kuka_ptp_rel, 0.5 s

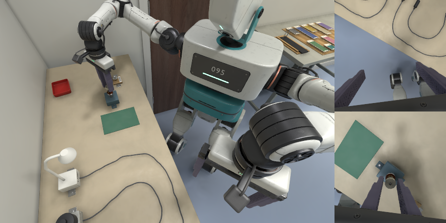R joints 43 105 -31 124 -73 94 -146, 294 -433 95, 1 1 -100, -16 -99 -1, 34. L joints 121 29 -98 80 -64 102 -128, 485 151 215, 0 0 -100, 0 -100 0, 128. Torso joints 258. Base. Camera 658 76 654, -54 -29 -79, -51 86 4

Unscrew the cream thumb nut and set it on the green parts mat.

R: PTP_REL {A1 -5.57, A2 2.16, A3 3.87, A4 -0.12, A5 1.28, A6 -2.28, A7 58.30}
L: PTP_REL {A1 -0.02, A2 -0.05, A3 -0.01, A4 -0.07, A5 -0.01, A6 0.01, A7 -0.02}
